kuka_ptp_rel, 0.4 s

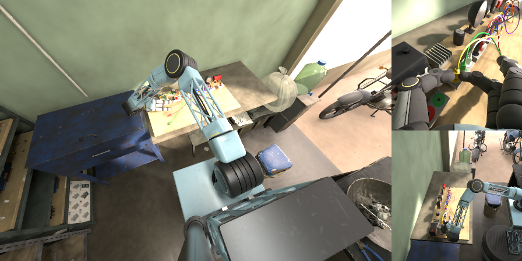R joints -4 70 45 89 75 -93 51, 812 199 64, 50 -70 -51, -79 -61 5, 6, tips 0 -16 157, 30 93 177, 0 13 158, -30 94 177. Torso joints 559. Camera 3 181 855, 49 -17 -86, -33 -94 0

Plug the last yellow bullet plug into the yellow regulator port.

PTP_REL {A1 -0.18, A2 0.33, A3 -0.14, A4 -0.27, A5 -0.10, A6 0.06, A7 0.10}
GRIP(0.0)
SET_thumb({thumb_x 0.0, thumb_y 5.6, thumb_z -3.6})
SET_middle({middle_x 0.0, middle_y -8.1, middle_z -8.1})
SET_ring({ring_x 0.0, ring_y 0.1, ring_z -1.1})
